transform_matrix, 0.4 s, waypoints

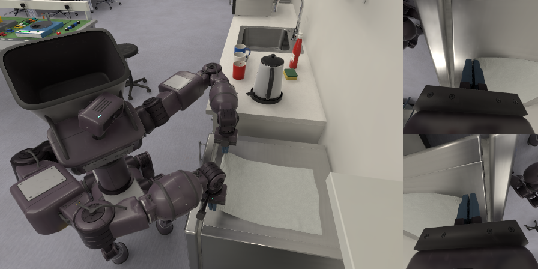R 616 243 913, 2 3 -100, -72 -69 -4, 2. L 419 456 913, 2 0 -100, 73 68 1, 2. Camera 997 -44 1706, -62 40 -68, 56 83 -2
right matrix: 0.689 -0.725 0.017 0.616 -0.725 -0.688 0.033 0.243 -0.012 -0.035 -0.999 0.913; gripper: 0.002
left matrix: -0.679 0.734 0.022 0.419 0.734 0.679 -0.004 0.456 -0.018 0.013 -1.000 0.913; gripper: 0.002

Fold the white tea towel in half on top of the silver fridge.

right matrix: 0.688 -0.724 0.057 0.621 -0.726 -0.683 0.082 0.235 -0.020 -0.098 -0.995 1.021; gripper: 0.000
left matrix: -0.676 0.732 0.091 0.428 0.732 0.680 -0.032 0.448 -0.085 0.045 -0.995 1.021; gripper: 0.001
